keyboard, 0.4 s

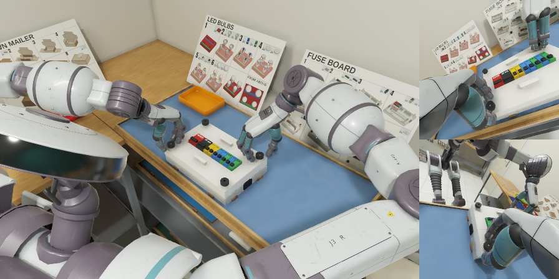R 113 730 781, 0 100 2, -99 0 -12, 34, tips 21 30 153, 34 85 154, 9 85 154. L -171 729 850, -1 100 -1, -61 -1 -79, 35, tips 21 -30 153, 34 -86 155, 9 -85 155. Camera 824, -4 65 76, 100 6 0

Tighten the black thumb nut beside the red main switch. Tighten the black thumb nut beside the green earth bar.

R> f1 q42 x12 thumb 0 5 0 index 0 -7 0 middle 0 -6 0 L> f1 s2 q41 x14 thumb 0 -5 1 index 0 8 0 middle 0 7 0
